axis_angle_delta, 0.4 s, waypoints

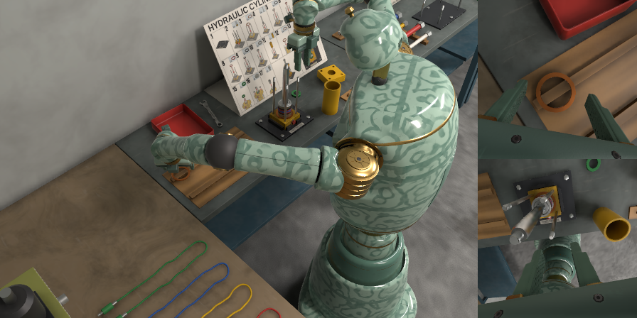R 357 -275 257, -4 9 -100, -37 -93 -7, 36. L 640 136 58, 15 -42 -90, -93 -37 1, 80. Base. Camera -11 1058 1271, 29 -62 -73, -92 -39 -4

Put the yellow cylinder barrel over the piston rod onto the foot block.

right position: -6.6 -6.5 -7.1; rotation: 0.29 0.37 -0.88 32.6; gripper: 7.8
left position: 0.0 0.0 0.0; rotation: 0.90 -0.43 0.12 0.1
base: 0.0 0.0 0.0
